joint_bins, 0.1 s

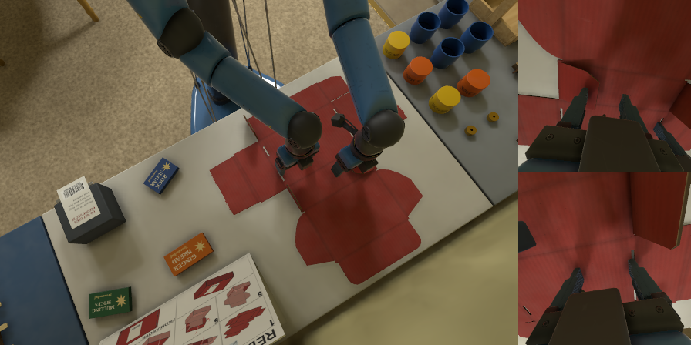R joints -21 16 69 0 -85 24, 496 -55 15, 0 0 -100, -5 -100 0, 80. L joints -16 31 48 5 -79 13, 582 51 37, 0 -8 -100, -5 -100 8, 56. Torso joints 776. Base. Camera 663 -248 804, -24 12 -96, 53 85 -3

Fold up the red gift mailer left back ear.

128 128 128 128 128 128 217 129 119 153 128 112 128 152 128 128 128 128
